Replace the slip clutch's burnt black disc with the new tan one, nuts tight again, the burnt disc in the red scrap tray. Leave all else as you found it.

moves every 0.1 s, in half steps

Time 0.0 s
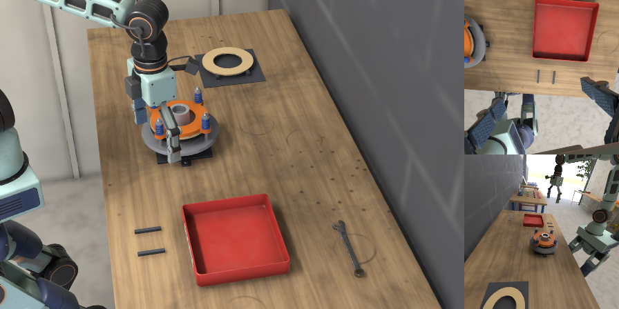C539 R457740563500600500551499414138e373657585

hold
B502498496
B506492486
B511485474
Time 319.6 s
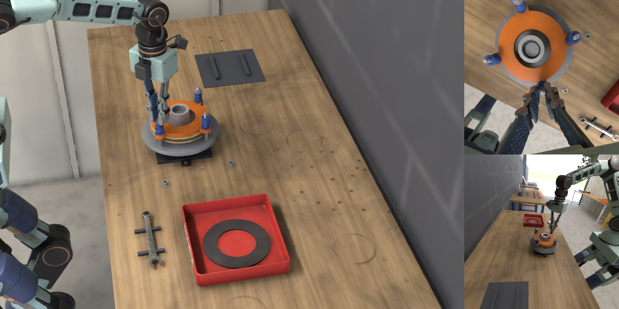C539 R452770626501600501577500436013e380672583

R494502499498618502500
R494502499499618504500
R494502499499618504500e492478544
R494502499498616502500
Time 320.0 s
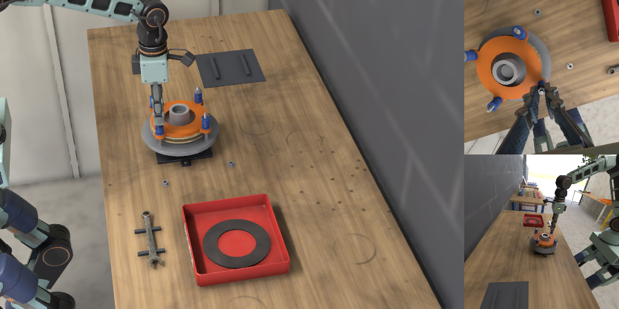C539 R452770626500600500497500400013e377667593

R494502499498616502500e492486536
R494502499498616502500
R494502501500618502500
R494502501500616502500e497492527
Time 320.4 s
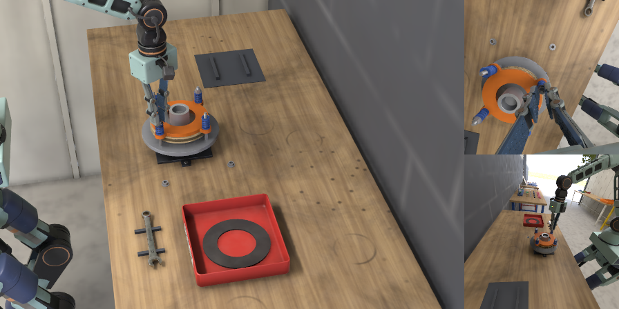C539 R451769626501600500420501440012e375664601

R494502501499616504500
R494502501499616504500
R496504501498618502500
R496504501498618502500e497496519
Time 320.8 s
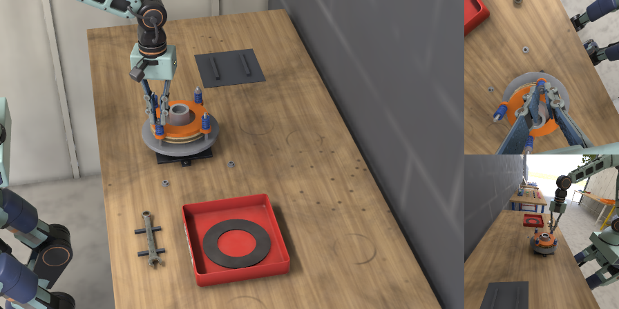C539 R451769626500600500403500524012e374662607

R496504501500616502500
R496504501500608502510
R496504501498566500509
R498504500498524500500
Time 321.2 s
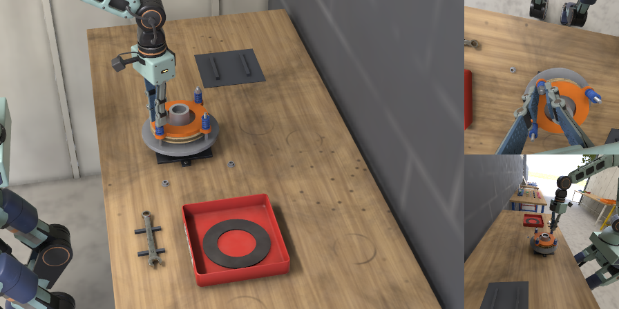C539 R451770626500600500444500583019e374662611

hold
R500500500500492502500
R500498500500452500500e503502485
R500500500500410500500
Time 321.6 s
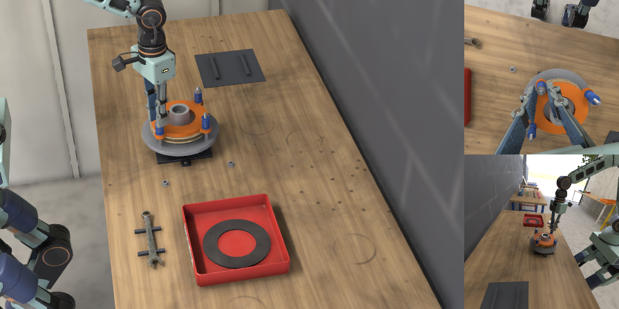C539 R451770626500600500433500574022e374662609

R500500500502390500500
R500500502502388500500
R500500500500388500500
R500500500500388500500e504506475
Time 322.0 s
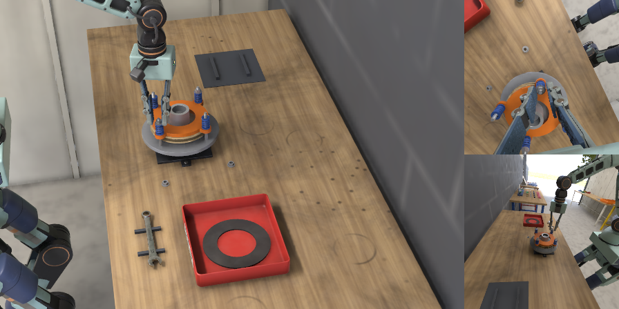C539 R451770626500600500400500499022e375663606

R500500500502386500500
R500500498502386500500
R500500500502386500500e505510469
R500500502500386500500
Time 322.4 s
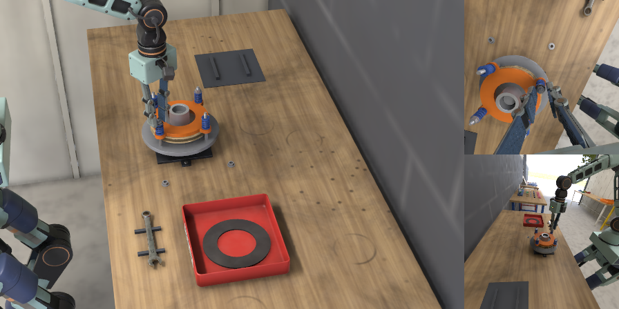C539 R451770626500600500436500423022e376664599

R500500500500388498500e508514464
R500500502502388498500
R500500500502388500500
R500500500500388500500e513522457
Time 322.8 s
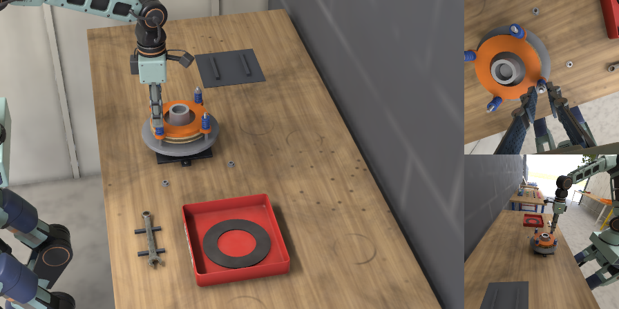C539 R451770626500600500516500401022e377667591

R500500500500386500500
R500500500500388500500
R500500502500388500500e516532452
R500500500502386500500
